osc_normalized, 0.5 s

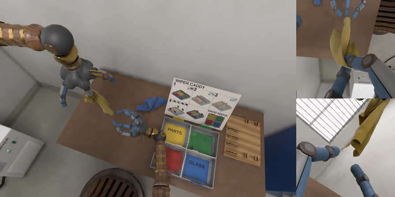R 518 7 251, 0 91 41, 100 0 0, 40, tips 0 -30 179, 146 0 157, 0 29 178, -146 0 158. L 517 93 497, 0 1 -100, -64 -77 0, 0, tips 0 9 179, 115 0 178, -10 -3 180, -116 0 177. Base. Camera 257 -259 1090, 45 15 -88, 31 -95 0

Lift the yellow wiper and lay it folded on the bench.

[-0.003, 0.288, 0.112, 0.022, 0.001, 0.009, 0.59, 0.000, 0.000, 0.000, 0.000, 0.000, 0.000, 0.000, 0.000, 0.000, 0.000, 0.000, 0.000, 0.000, 0.002, 0.000, 0.000, 0.000, 0.000, 0.99, 0.000, 0.000, 0.000, 0.000, 0.000, 0.000, 0.000, 0.000, 0.000, 0.000, 0.000, 0.000, 0.000, 0.000, 0.000]
